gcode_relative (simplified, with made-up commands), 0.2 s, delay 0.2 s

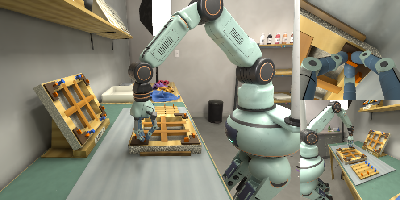R 484 207 81, 0 -2 -100, 100 0 0, 7, tips 0 -12 147, 10 5 147, -10 5 147. Base. Camera 418 848 398, 5 -97 -26, -100 -5 -4

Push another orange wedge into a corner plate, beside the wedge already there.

G91 G1 X-0.2 Y-0.3 Z7.6 A0.0 B0.0 C0.0 S13.9
M100 (thumb) 0.0 1.3 0.1
M100 (middle) -0.9 1.0 0.1
